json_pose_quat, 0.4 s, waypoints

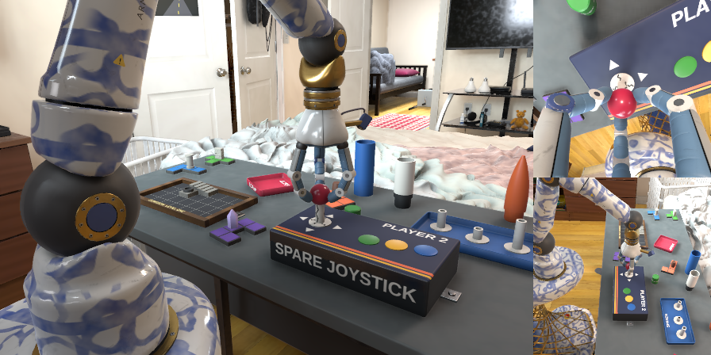R 411 -180 119, 1 1 -100, -97 -25 -1, 30, tips 0 -22 145, 18 13 145, -22 10 146. Base. Camera -249 -310 367, 90 31 -31, 32 -95 -4
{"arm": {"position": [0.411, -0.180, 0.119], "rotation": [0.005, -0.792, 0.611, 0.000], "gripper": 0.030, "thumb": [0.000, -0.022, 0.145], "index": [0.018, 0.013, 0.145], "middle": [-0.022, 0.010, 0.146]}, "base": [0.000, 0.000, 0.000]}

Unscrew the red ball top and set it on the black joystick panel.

{"arm": {"position": [0.411, -0.179, 0.120], "rotation": [0.005, -0.862, 0.507, -0.004], "gripper": 0.015, "thumb": [0.000, 0.001, 0.133], "index": [-0.010, -0.008, 0.124], "middle": [0.014, -0.003, 0.123]}}
